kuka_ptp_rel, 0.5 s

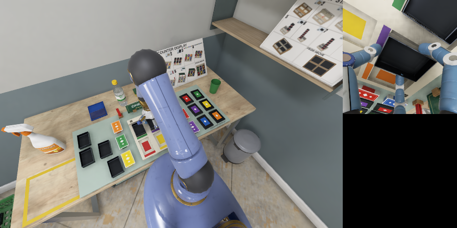R joints -9 37 -9 114 5 31 -3, 472 -2 56, -3 -5 -100, 100 0 -3, 71, tips 0 -43 146, 38 22 147, -38 22 147. Torso joints 545. Base. Camera 5 116 780, 52 -28 -81, -47 -88 0

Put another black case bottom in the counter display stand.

PTP_REL {A1 -0.31, A2 1.21, A3 -0.32, A4 -0.57, A5 -0.03, A6 -0.31, A7 0.64}
GRIP(56.2)
